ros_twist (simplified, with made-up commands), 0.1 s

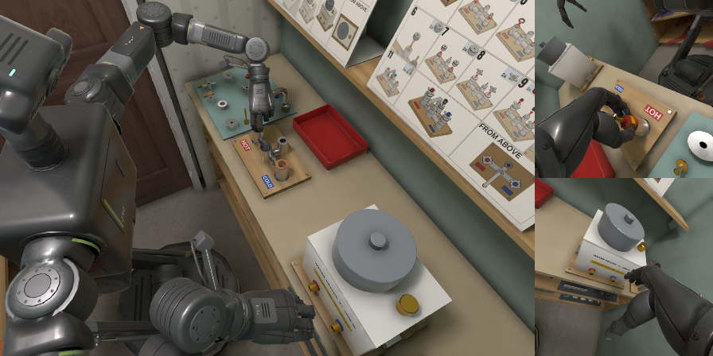R 362 -293 237, 0 0 -100, 100 0 0, 96, tips 15 -12 123, 21 106 124, 4 106 125, -13 107 122, -28 104 102. L 423 316 100, 0 -1 -100, 12 99 -1, 26, tips 17 -25 124, 24 -65 125, 6 -66 125, -10 -43 56, -22 -42 51. Base. Camera 347 -406 834, 8 56 -82, 99 -17 -2

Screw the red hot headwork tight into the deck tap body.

right_twist: {linear: {x: 0.000, y: 0.000, z: 0.000}, angular: {x: 0.00, y: 0.00, z: 0.00}}
right_gripper: {position: 0.096}
right_thumb: {thumb_x: 0.000, thumb_y: 0.000, thumb_z: 0.000}
right_index: {index_x: 0.000, index_y: 0.000, index_z: 0.000}
right_middle: {middle_x: 0.000, middle_y: 0.000, middle_z: 0.000}
right_ring: {ring_x: 0.000, ring_y: 0.000, ring_z: 0.000}
right_little: {little_x: 0.000, little_y: 0.000, little_z: 0.000}
left_twist: {linear: {x: 0.000, y: 0.000, z: 0.000}, angular: {x: 0.00, y: 0.00, z: 0.00}}
left_gripper: {position: 0.035}
left_thumb: {thumb_x: -0.001, thumb_y: 0.043, thumb_z: 0.000}
left_index: {index_x: 0.000, index_y: -0.057, index_z: 0.000}
left_middle: {middle_x: 0.000, middle_y: -0.037, middle_z: 0.000}
left_ring: {ring_x: 0.002, ring_y: 0.022, ring_z: 0.024}
left_little: {little_x: -0.007, little_y: 0.002, little_z: 0.010}
cmd_vel: {linear: {x: 0.000, y: 0.000}, angular: {z: 0.00}}
